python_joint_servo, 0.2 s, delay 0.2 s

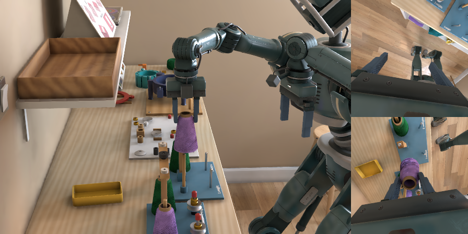R joints 110 -9 -102 44 -65 94 -27, 538 57 256, 0 0 -100, -98 20 0, 47. L joints 127 71 -93 125 -61 109 -122, 307 286 301, 0 0 -100, 0 -100 0, 110. Torso joints 338. Base. Camera 962 1451 830, -25 -90 -36, -96 27 0
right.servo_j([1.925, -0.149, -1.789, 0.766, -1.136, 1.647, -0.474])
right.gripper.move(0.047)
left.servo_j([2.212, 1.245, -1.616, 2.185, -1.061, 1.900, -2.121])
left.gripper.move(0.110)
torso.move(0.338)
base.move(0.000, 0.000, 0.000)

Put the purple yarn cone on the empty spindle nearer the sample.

right.servo_j([1.914, -0.151, -1.796, 0.762, -1.146, 1.634, -0.479])
right.gripper.move(0.041)
